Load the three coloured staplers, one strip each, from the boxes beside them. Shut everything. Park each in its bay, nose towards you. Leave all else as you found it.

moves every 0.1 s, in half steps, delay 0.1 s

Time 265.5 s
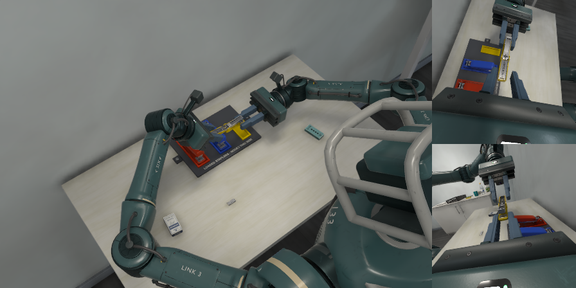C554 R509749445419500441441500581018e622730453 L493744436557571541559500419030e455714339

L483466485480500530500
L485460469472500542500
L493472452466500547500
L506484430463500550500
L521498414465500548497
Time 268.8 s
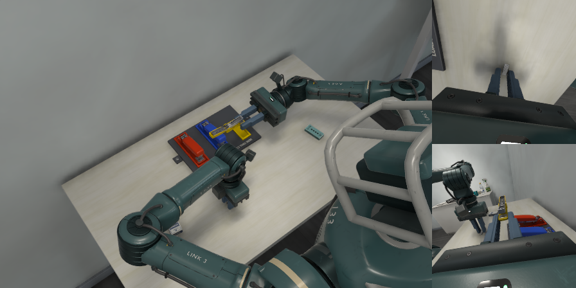C554 R509749445419500441441500581018e622730452 L502780402500600500559500420013e457709344

L500500500500500500497
hold
L500500500500500500497
hold
hold
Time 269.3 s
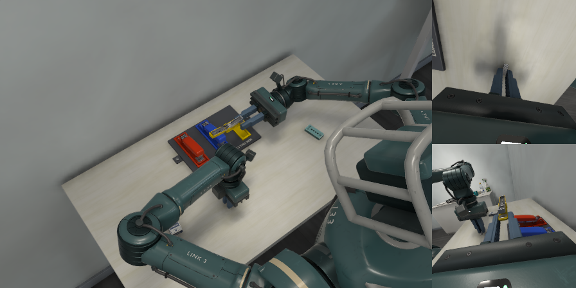C554 R509749445419500441441500581018e622730452 L502780402500600500559500420008e457709344

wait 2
L500472500
L500442500
L500414500e497452490
L500402500e502444494
L499394502
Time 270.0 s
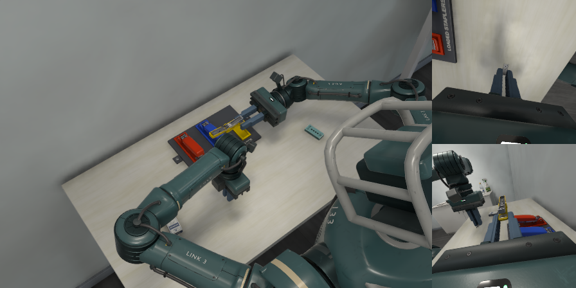C554 R509749445419500441441500581018e622730452 L502764402500600500559500420008e457701342

L500394507
L499400524
L500412547501500498500
L502436576
L502460596502500497500
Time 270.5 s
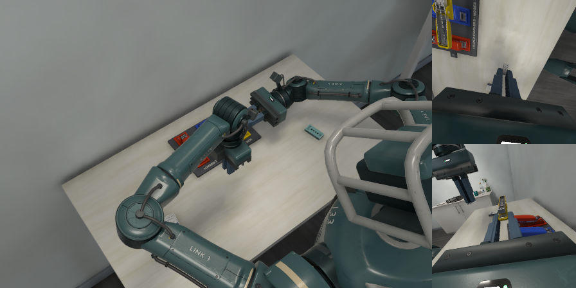C554 R509749445419500441441500581018e622730452 L502740411501600501559500419008e461690347

L502484606504500495500
L502496606504500495500
L503502604505500496500
L502502596
L500510567504502498500
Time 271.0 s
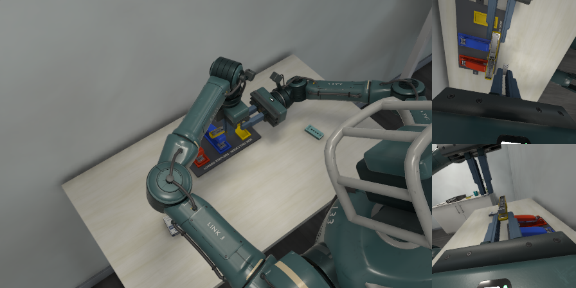C554 R509749445419500441441500581018e622730453 L503737437505600503559499419008e475691365

L500520534
L498518516
L499510509
hold
L500504500
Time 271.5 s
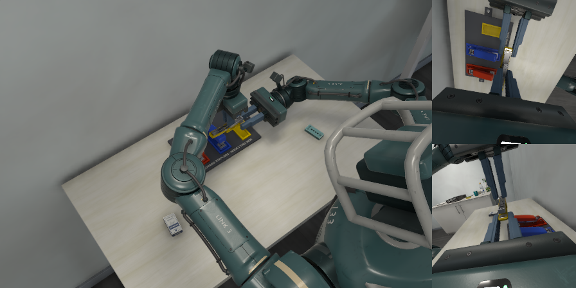C554 R509749445419500441441500581018e622730452 L503740443506600504558500419008e478693369

hold
hold
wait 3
L508502506498498503500
L515506511495498506500
L516508512
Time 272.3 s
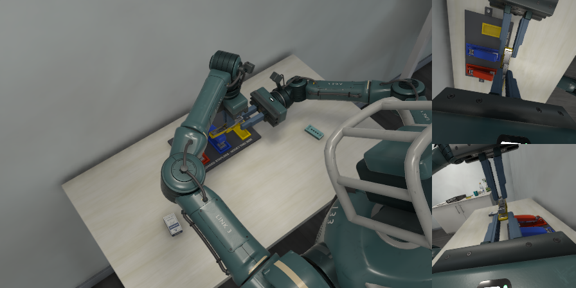C554 R509749445419500441441500581018e622730452 L504741443505600503559500419008e480693371

L510506510498500503500
L504504505
hold
hold
hold
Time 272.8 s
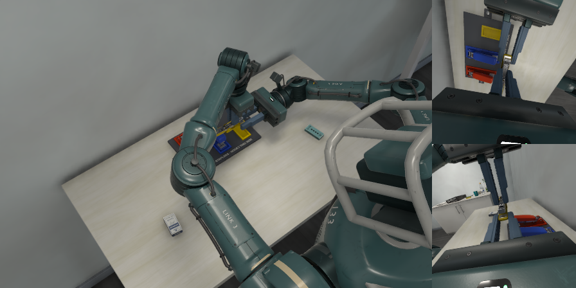C554 R509749445419500441441500581018e622730452 L506742445502600502559500419008e483694372

L501502498
hold
L500504500
hold
L502502501
L502502501
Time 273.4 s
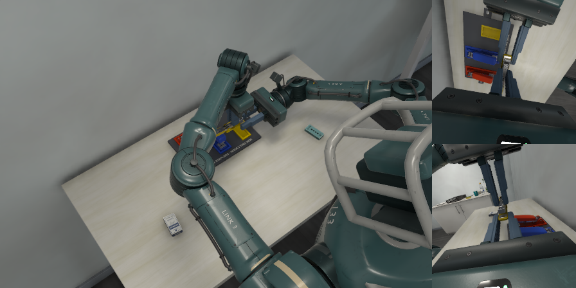C554 R509749445419500441441500581018e622730452 L506743445502600502559500419008e482694372

hold
L501502498
L501502498
L500502500
hold
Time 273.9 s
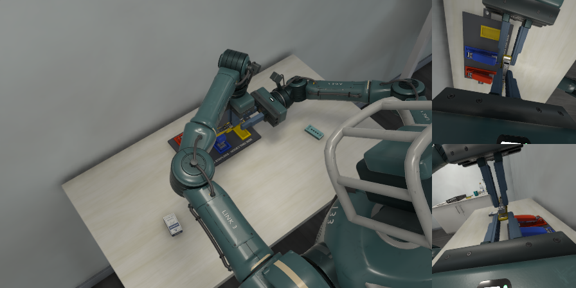C554 R509749445419500441441500581018e622730452 L506744445502600502559500419008e482694372

L500504500
hold
hold
hold
L500500500500500500507
hold
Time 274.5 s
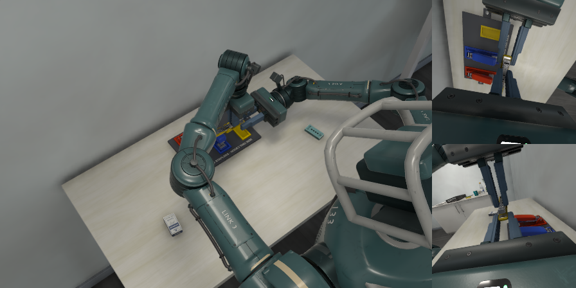C554 R509750445419500441441500581018e622730453 L506744445502600502559500419014e482694372

hold
hold
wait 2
L497484498504500495517
L490472493509500487500
L477478483521500471500
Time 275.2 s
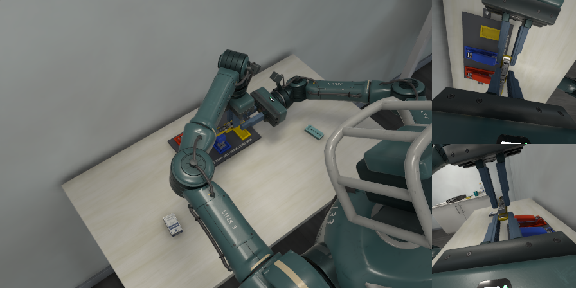C554 R509749445419500441441500581018e622730452 L506742445505600503559500419022e480694370

L468498476531500458500
L462508470535500449500
L462506470536502447500e418564398
L462504470536500447500
L462502470538500448500
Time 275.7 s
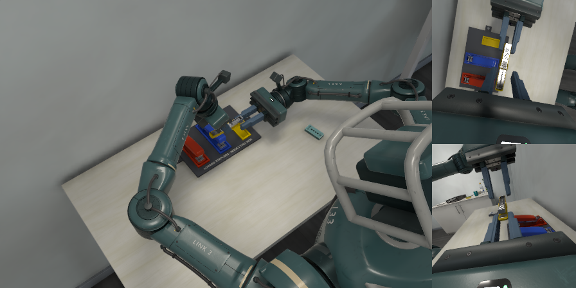C554 R509749445419500441441500581018e622730453 L497741438542585531559500419032e458708346

L467502474537500450500
L473504480534500450500
L494510495528502458500
L511518508525502466500
L524520518521500471500
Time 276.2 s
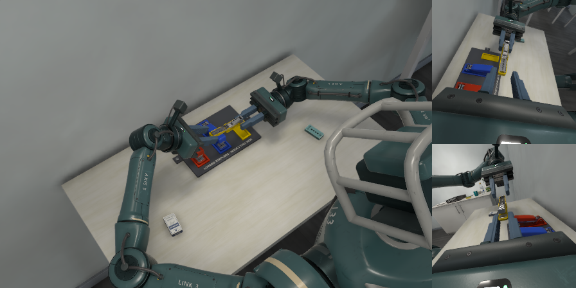C554 R509749445419500441441500581018e622730453 L490742433570549551559500419032e454727331

L524520518517500473500
L516512512512500484500
hold
L502500501
hold
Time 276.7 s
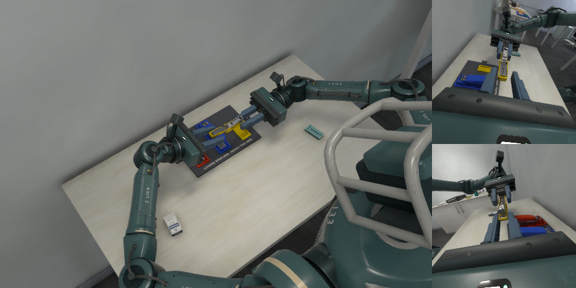C554 R509749445419500441441500581018e622730453 L494746436576532556559501419032e457734331

hold
hold
L498500503500500500497
L496500505500500500496
L496498505
L499498502500500500497
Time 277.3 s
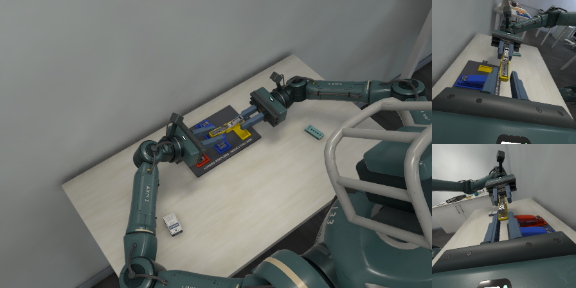C554 R509749445419500441441500581018e622730453 L494746437576533556559501419028e457734332

hold
L500502500500500500497
L500502500
L500500500498500499497
hold
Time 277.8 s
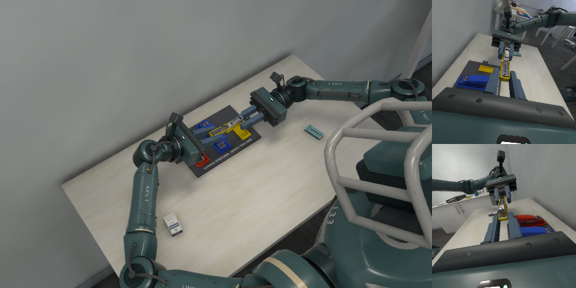C554 R509749445419500441441500581018e622730453 L494746437576532556559500419019e457734332

L500500500500500500497
hold
hold
hold
L500490500493500510500
L500482500486500519500
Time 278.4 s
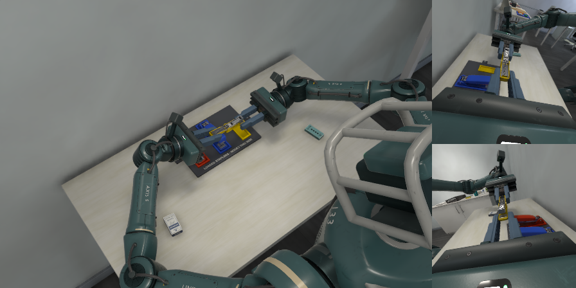C554 R509749445419500441441500581018e622730453 L494746437576535555559500419018e456733332

L503476502486500522500
L503480502489500519500
L505480504489500515500
L506482505489500515496
L508482506489500515509
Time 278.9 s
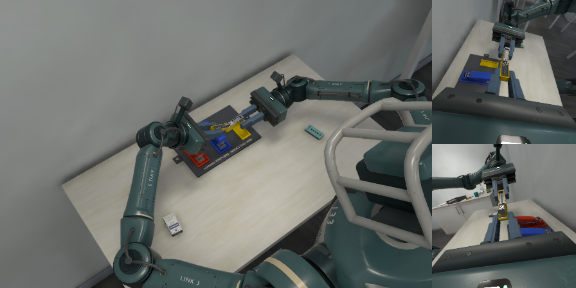C554 R509749446419499441441500581018e622730452 L495741438568554550559500419018e455722336

L509482504489500515500
L510484507489500515500
L510486507488500516500
L510488507488500516500
L511488508490500517500
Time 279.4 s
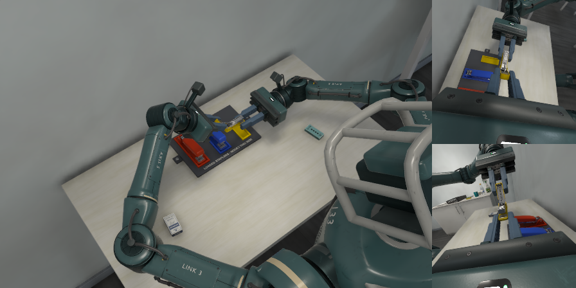C554 R509749445419499441441500581018e622730452 L497737439559569543559500419018e456713342

L511490508490500517500
L513490509488500516500
L513490509488500516500
L515492511488500516500e519466531
L515494511488500516500e520464527
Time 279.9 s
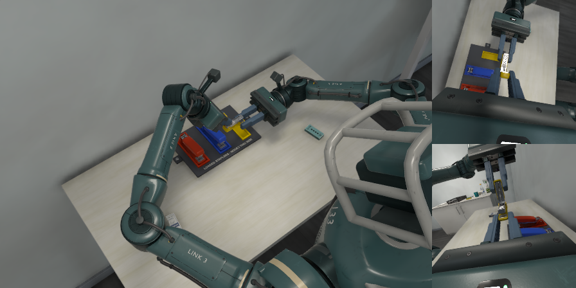C554 R509749445419499441441500581018e622730452 L501735442547581534559500419018e461705351

L516496512488500516500
L515500511488500516500
L515500511490500517500
L515502511490500517500
L515504511488500516500
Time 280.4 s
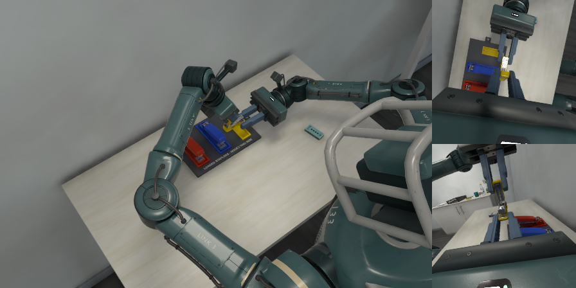C554 R509749446419499441441500581018e622730452 L505736444534591525559500419018e467698359

L516506512488500516500
L515508511489498515500
L513508509491498516500
L511510508488500516500
L511512508489500515500
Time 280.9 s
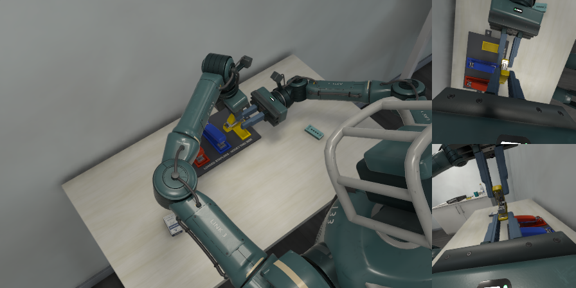C554 R509749446419499441441500581018e622730452 L508738447519597514559500419018e476694367

L511514508489500515500
L510516507489500515500
L508516506488500516500
L506516505489500515500
L506514505492500511500
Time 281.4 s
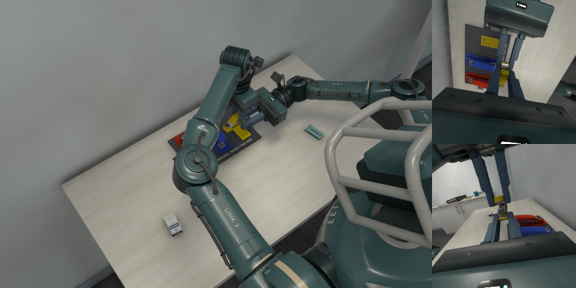C554 R509749446419499441441500581018e622730452 L510742448505600504559500419018e486692374

L503512502495500506500
L503508502498500503500
hold
hold
hold
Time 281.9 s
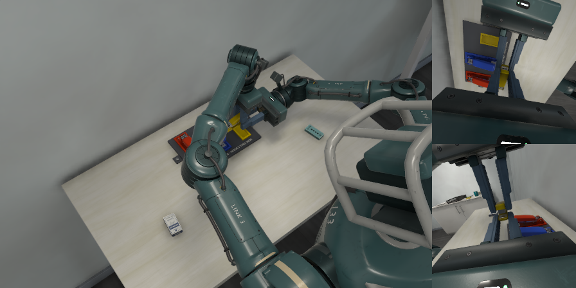C554 R509749446419500441441500581018e622730452 L511744448501600501559500419018e489693376

L500500500
L500500500500500500508
L500502500
L502504501
hold
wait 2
